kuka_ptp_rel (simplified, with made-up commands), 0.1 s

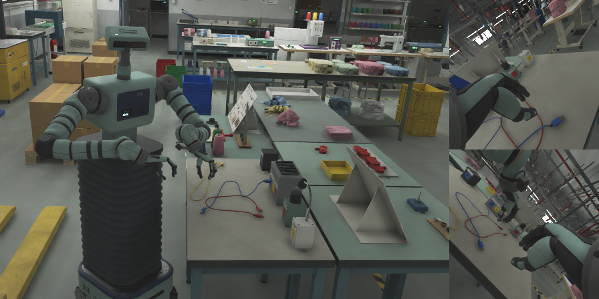R joints 36 65 -37 113 82 -36 4, 501 -169 200, 30 30 -90, 58 70 43, 25, tips 12 21 104, 18 59 105, 4 58 105. L joints 54 14 -45 93 44 -115 120, 547 0 160, 18 -17 -97, -93 -36 -10, 25, tips 12 -20 104, 18 -58 105, 4 -58 105. Torso joints 294. Base. Camera 1678 -1292 914, -59 73 -34, 77 64 5

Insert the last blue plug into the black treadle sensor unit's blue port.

R: PTP_REL {A1 -0.09, A2 -0.08, A3 -0.05, A4 -0.08, A5 -0.04, A6 0.08, A7 -0.13}
R: GRIP(25.0)
L: PTP_REL {A1 -0.25, A2 -0.49, A3 -1.73, A4 -3.33, A5 -1.27, A6 3.05, A7 -0.70}
L: GRIP(25.7)
SET_torso({t1 0.8})
